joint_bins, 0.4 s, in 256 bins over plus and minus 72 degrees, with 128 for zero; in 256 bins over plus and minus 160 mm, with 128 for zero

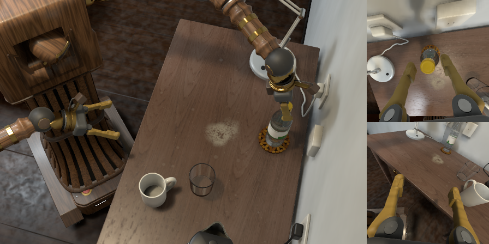R joints 65 33 86 126 -151 -30 37, 345 93 143, 21 87 -44, 97 -23 0, 100. L joints 118 41 31 50 -61 -64 -130, 601 548 221, 17 23 -96, 80 -61 0, 57. Torso joints 378. Camera 1042 -48 1332, -43 24 -87, 49 87 0

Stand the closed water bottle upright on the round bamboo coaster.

128 128 128 128 128 128 128 254 131 128 128 130 128 126 128 165 128
